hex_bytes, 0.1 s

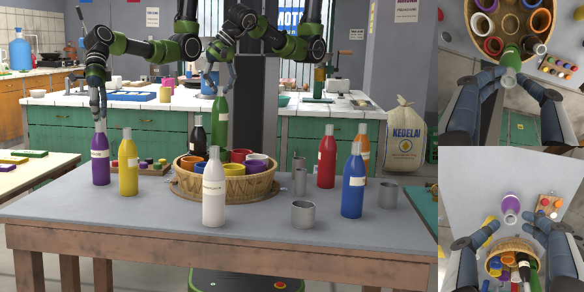R -370 228 1389, 1 100 0, -5 0 100, 36, tips 0 -27 145, 12 26 147, -12 26 147. L 5 153 1483, 1 100 0, -100 1 -6, 13, tips 0 15 145, 12 -16 146, -12 -16 146. Base. Camera 1210, 0 23 97, 100 -1 0

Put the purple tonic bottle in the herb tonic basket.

7FC8007FE800800800B5F8008008008008008008008008007FE8007FC800800800FFF800800800800800800800800800800800800
